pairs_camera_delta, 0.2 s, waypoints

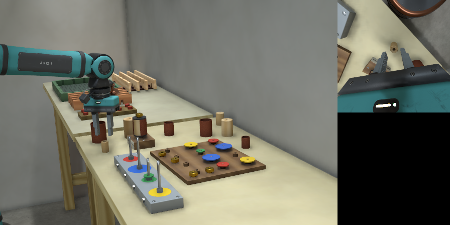R -219 65 1648, 5 97 24, -96 -2 29, 37. Camera 517, -5 -97 -24

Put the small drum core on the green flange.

position x=-1 y=+7 z=+2 rotation rx=+0.2 ry=-0.1 rz=-0.1
